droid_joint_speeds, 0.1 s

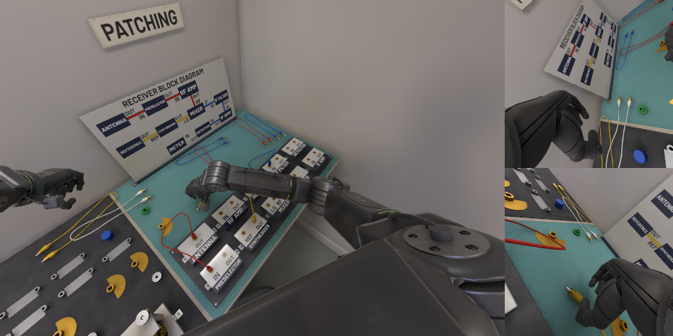R joints 41 22 -64 98 35 -63 19, 486 28 878, 0 0 -100, 70 71 0, 12, tips 14 22 91, 14 57 92, 5 37 62, -8 34 56, -18 33 50. L joints 101 73 -106 122 58 -59 40, 499 292 1054, 5 17 -98, -97 26 0, 12, tips 14 -22 90, 14 -57 91, 5 -36 63, -8 -33 56, -18 -32 50. Torso joints 789. Base. Head -22 51. Camera 124 -27 1453, 58 -23 -78, -37 -93 0

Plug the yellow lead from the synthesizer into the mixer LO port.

[-0.06, -0.02, -0.03, -0.12, -0.04, 0.12, -0.04, 0.85, 0.000, 0.000, 0.000, 0.000, 0.000, 0.000, 0.000, 0.000, 0.000, 0.000, 0.000, 0.000, 0.000, 0.000, 0.000, 0.00, 0.00, 0.00, 0.00, 0.00, 0.00, 0.00, 0.85, 0.000, 0.000, 0.000, 0.000, 0.000, 0.000, 0.000, 0.000, 0.000, 0.000, 0.000, 0.000, 0.000, 0.000, 0.000, 0.000, 0.000, 0.000, 0.00, 0.00, 0.00]
